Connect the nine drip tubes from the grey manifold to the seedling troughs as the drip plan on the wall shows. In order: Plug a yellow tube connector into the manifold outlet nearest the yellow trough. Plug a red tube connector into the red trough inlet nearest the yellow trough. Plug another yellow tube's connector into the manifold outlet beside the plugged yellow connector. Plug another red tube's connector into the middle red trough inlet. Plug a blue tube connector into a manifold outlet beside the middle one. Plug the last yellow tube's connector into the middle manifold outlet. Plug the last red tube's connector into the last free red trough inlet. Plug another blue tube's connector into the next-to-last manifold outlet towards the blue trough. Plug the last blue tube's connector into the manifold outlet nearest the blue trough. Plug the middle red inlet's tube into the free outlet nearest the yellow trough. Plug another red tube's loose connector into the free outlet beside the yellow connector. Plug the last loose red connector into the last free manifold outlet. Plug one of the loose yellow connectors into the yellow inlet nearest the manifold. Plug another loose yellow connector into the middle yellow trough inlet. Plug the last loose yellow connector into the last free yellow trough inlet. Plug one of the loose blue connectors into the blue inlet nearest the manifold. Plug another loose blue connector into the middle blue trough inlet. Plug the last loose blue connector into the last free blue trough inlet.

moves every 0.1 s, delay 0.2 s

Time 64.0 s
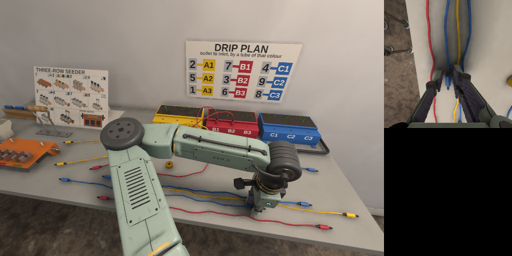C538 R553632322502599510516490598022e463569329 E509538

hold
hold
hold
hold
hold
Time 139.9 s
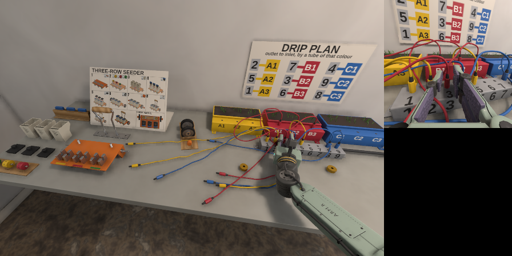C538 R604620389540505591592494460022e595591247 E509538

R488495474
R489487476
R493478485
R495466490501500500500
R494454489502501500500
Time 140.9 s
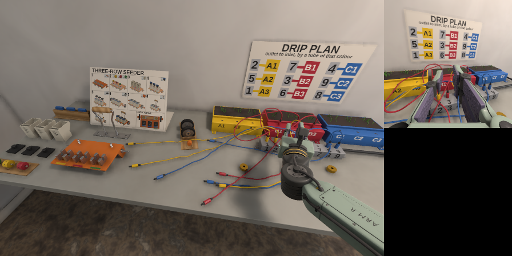C538 R594592372543504590590495457022e593568232 E509538

R439495489485518512500e500486565
R439510488482517515500e497492575
R437517486480516518500
R438520483479514521500e482487569
R439523479478512525500e482494557
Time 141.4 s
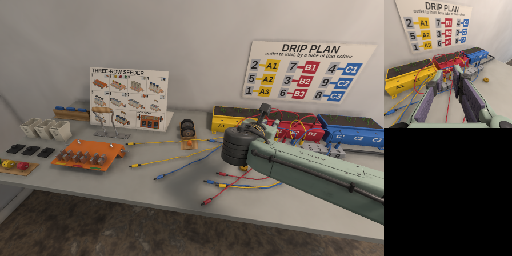C538 R563584364563536569574498433022e590551257 E509538

R442525474477511528500e484496542
R444527469476510531500e490502529
R448529463476509533500e498513516
R453530459476508535500e507523503
R461531457478508534500e512521488
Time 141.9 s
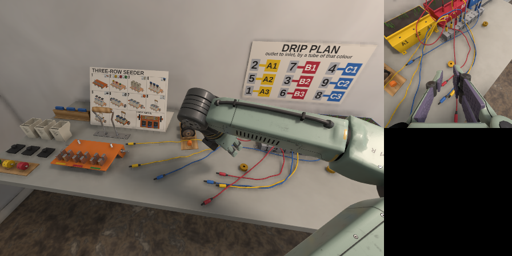C538 R535595352548580536561499420022e583548283 E509538

R470531459481507531500e517528479
R480529466486505524500e517536480
R489527478492503514500e512530486
R495520489496501507500
R498509496
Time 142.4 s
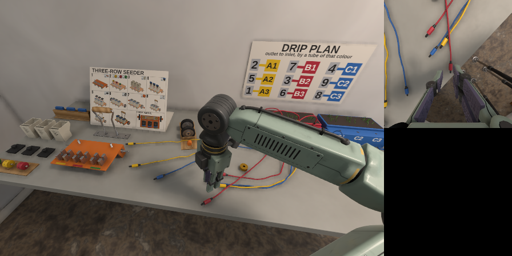C538 R516610330500600500551500414022e589561278 E509538

hold
R500500500
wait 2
R507516504
R514530506
R510532504
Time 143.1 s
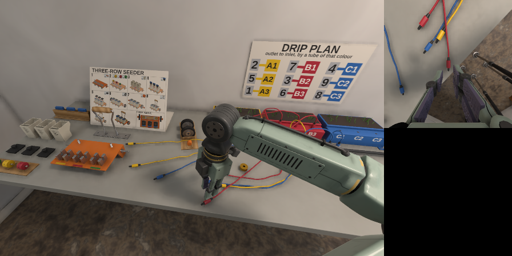C538 R515616328494600497550500413022e591565276 E509538

R503526501e501510498
R499520500
R499516499
R499509500
R499503500
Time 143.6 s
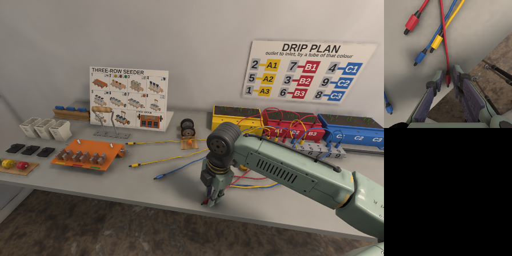C538 R519630329494600496550500413022e592573274 E509538

hold
R500502500500500500478
hold
hold
R499502501
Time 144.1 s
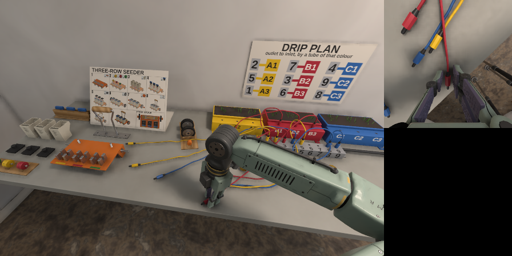C538 R518631329495600496550499413020e592574274 E509538

hold
hold
hold
hold
R499498501
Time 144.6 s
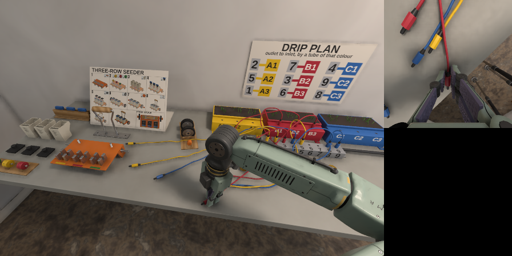C538 R518632329495600496550499413012e592574274 E509538

R500479501
R501462501
R501469500e499483499
R500489500
hold
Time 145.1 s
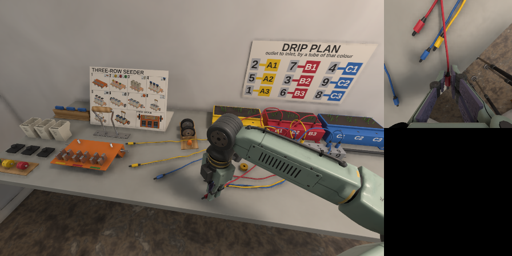C538 R519621329494600497550501413011e592570274 E509538

hold
hold
R510493503501501498500
R522486507503501494500
R536483511507502487500
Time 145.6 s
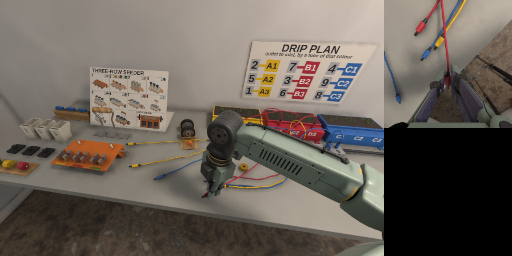C538 R519621329494600497550500413011e592569274 E509538

R547483515511502481500e499474482
R555482519513503476500e497470482
R559481521514503474500e494470484
R562480523514504472500e494471486
R560480523514504471500e493474490
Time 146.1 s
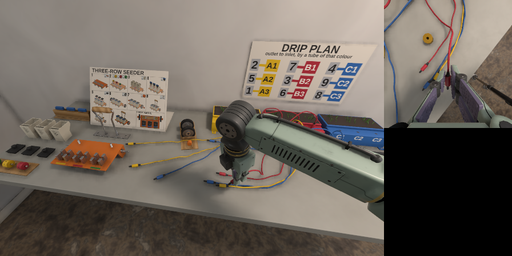C538 R543611337525596513546500411011e591558266 E509538

R560480523514503470500e492476494
R561479524514502469500e492479496
R559479524514500469500e499496498
R560479524515499468500e502505499
R559478524515498468500e506514497
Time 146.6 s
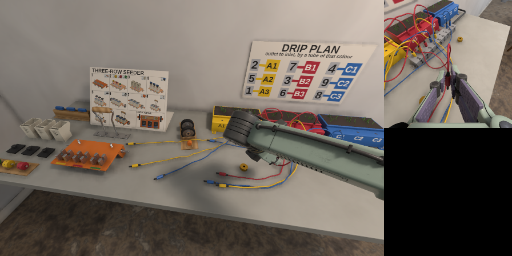C538 R575601349570564531541499409011e588545261 E509538

R557478524515496469500e506515496
R558478524516493469500e508522491
R558479524516490471500e509522484
R559486522512483481500e506514469
R556497520505475491500e502504456
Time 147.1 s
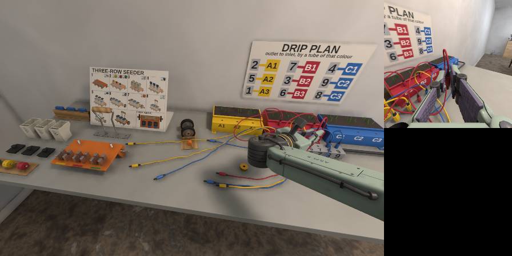C538 R607589362588507546546500411011e591552259 E509538

R541522511498467499500e501510445
R521546502494464504500e501524444
R507558497493470505500
R501556498493478504500
R499546501495487503500
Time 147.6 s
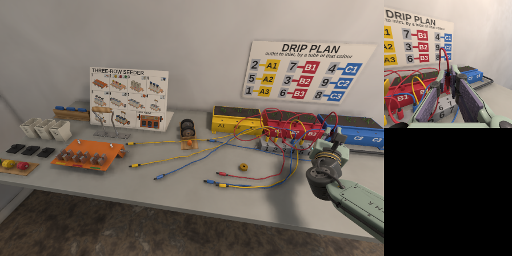C538 R628598369556498583583499444011e592560238 E509538

R500533505497494502500
R502516514
R503505522499499500500
R503499526
R503498525500500500500
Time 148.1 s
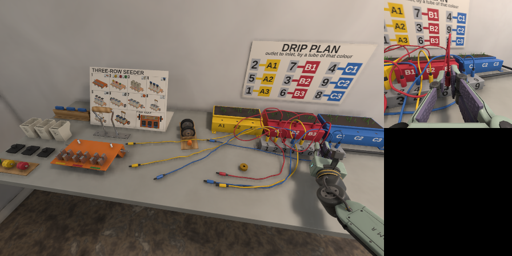C538 R629615373541505591591499459011e594577233 E509538

R503498521
R503499517
R502500510
hold
hold
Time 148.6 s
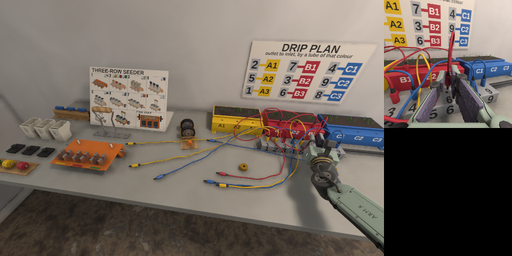C538 R630615384540505591591499460011e595578244 E509538

hold
hold
R500504500
R499508500
R499509501
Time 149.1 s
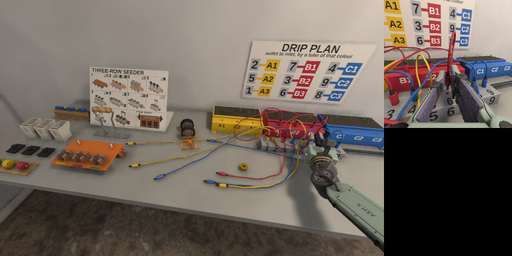C538 R630615384540505591591499460011e595578245 E509538

R500509501
R501509500
R500508500499500500500
R500507500
hold
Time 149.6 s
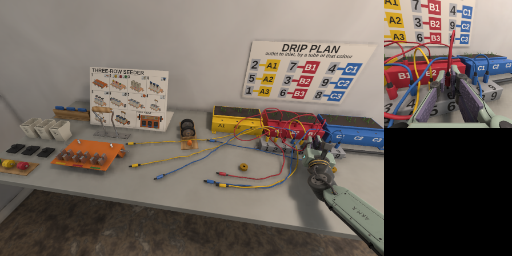C538 R630619385540504591591499460011e596582245 E509538

hold
hold
R500512501497499502500
R501519501
R500523501496500502500
R500529501
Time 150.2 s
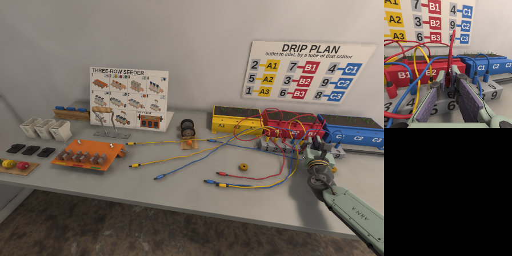C538 R630620385540505591592498460011e596582246 E509538

R500529501495500503500
R500523501e500496504
R500517501495500503500e501490504
R500509500497500502500e502489501
R500502500498499502500e500494498
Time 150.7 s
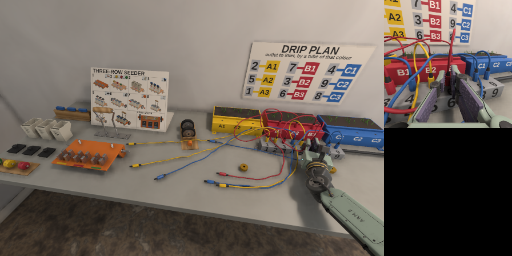C538 R631622386541504591591498459011e596585247 E509538

R500497500500499501500e500495499
R500496500e500497499
Re500499499
hold
hold
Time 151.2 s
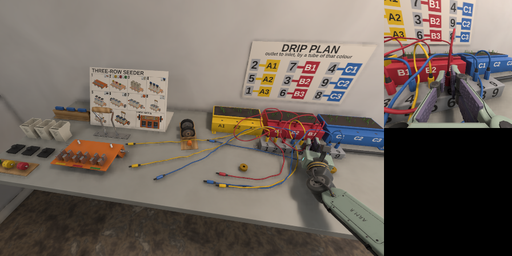C538 R630621384540505592592499460011e595583246 E509538

R500495499501500500511
hold
R499500499500500500500
hold
R498502496
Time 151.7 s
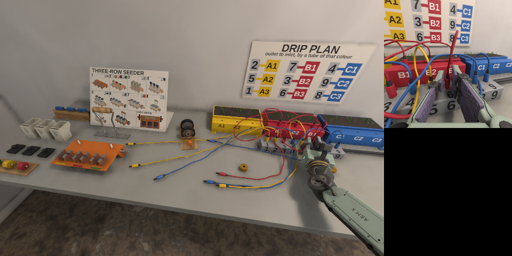C538 R630620385540504592592499460020e596583245 E509538

R495501489
R492499481
R489495475
R489487476
R492477485
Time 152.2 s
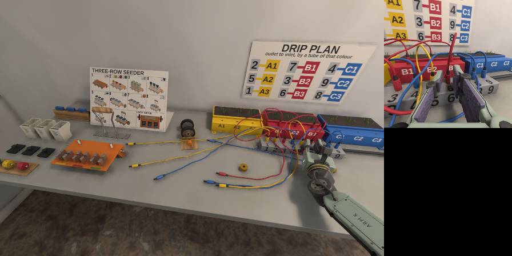C538 R628620380540505591592499460022e595582241 E509538

R494465494
R493453498
R487445501500501500500
R479441506500503500500
R467448511499507501500e488450515
